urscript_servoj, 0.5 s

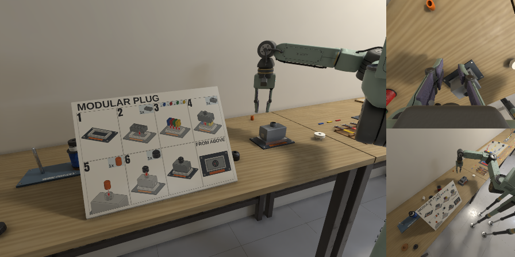R joints 57 100 -79 99 -78 99 -97, 726 -56 114, -1 0 -100, -63 -78 0, 33. Torso joints 611. Base. Camera -14 495 390, 88 -26 -38, -30 -95 -5
servoj([0.9949, 1.7425, -1.3853, 1.7270, -1.3625, 1.7264, -1.6971])
rq_move(185)
set_torso([0.611])
set_base([0.000, 0.000, 0.0000])

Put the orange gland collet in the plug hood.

servoj([0.7464, 1.7284, -1.4759, 1.2136, -1.4566, 1.7113, -1.9800])
